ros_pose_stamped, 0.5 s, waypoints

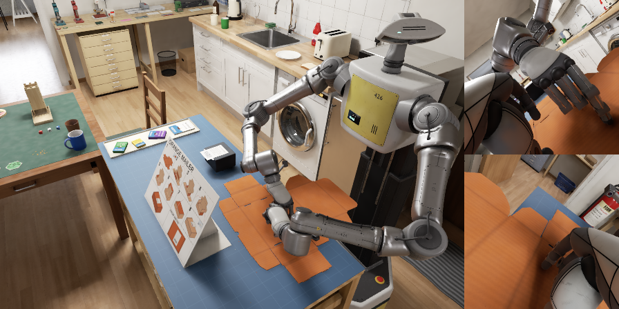R 480 16 17, 0 1 -100, 0 100 1, 55, tips 11 1 133, 17 97 136, 7 47 78, -11 44 69. L 559 60 54, -4 -50 -86, 17 85 -50, 26, tips 15 -22 122, 17 -80 123, 7 -47 81, -11 -44 71. Base. Camera 1076 748 992, -37 -72 -59, -89 46 -1
right_pose: {position: {x: 0.4797, y: 0.0160, z: 0.0175}, orientation: {x: 0.002, y: -1.000, z: -0.007, w: 0.000}}
right_gripper: {position: 0.0546}
right_thumb: {thumb_x: 0.0106, thumb_y: 0.0012, thumb_z: 0.1333}
right_index: {index_x: 0.0166, index_y: 0.0971, index_z: 0.1357}
right_middle: {middle_x: 0.0066, middle_y: 0.0470, middle_z: 0.0782}
right_ring: {ring_x: -0.0111, ring_y: 0.0440, ring_z: 0.0695}
left_pose: {position: {x: 0.5595, y: 0.0596, z: 0.0540}, orientation: {x: 0.087, y: 0.961, z: -0.261, w: 0.005}}
left_gripper: {position: 0.0258}
left_thumb: {thumb_x: 0.0150, thumb_y: -0.0216, thumb_z: 0.1217}
left_index: {index_x: 0.0166, index_y: -0.0802, index_z: 0.1233}
left_middle: {middle_x: 0.0066, middle_y: -0.0469, middle_z: 0.0805}
left_ring: {ring_x: -0.0111, ring_y: -0.0436, ring_z: 0.0710}
base: {forward: 0.0000, left: 0.0000, turn_left: 0.000}

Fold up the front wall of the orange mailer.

right_pose: {position: {x: 0.4809, y: 0.0133, z: -0.0011}, orientation: {x: 0.000, y: -1.000, z: 0.000, w: 0.001}}
right_gripper: {position: 0.0522}
right_thumb: {thumb_x: 0.0105, thumb_y: 0.0044, thumb_z: 0.1340}
right_index: {index_x: 0.0159, index_y: 0.0975, index_z: 0.1359}
right_middle: {middle_x: 0.0066, middle_y: 0.0470, middle_z: 0.0784}
right_ring: {ring_x: -0.0111, ring_y: 0.0440, ring_z: 0.0696}
left_pose: {position: {x: 0.6113, y: 0.0599, z: 0.0874}, orientation: {x: 0.180, y: 0.960, z: -0.212, w: 0.030}}
left_gripper: {position: 0.0259}
left_thumb: {thumb_x: 0.0153, thumb_y: -0.0217, thumb_z: 0.1215}
left_index: {index_x: 0.0164, index_y: -0.0802, index_z: 0.1233}
left_middle: {middle_x: 0.0066, middle_y: -0.0469, middle_z: 0.0806}
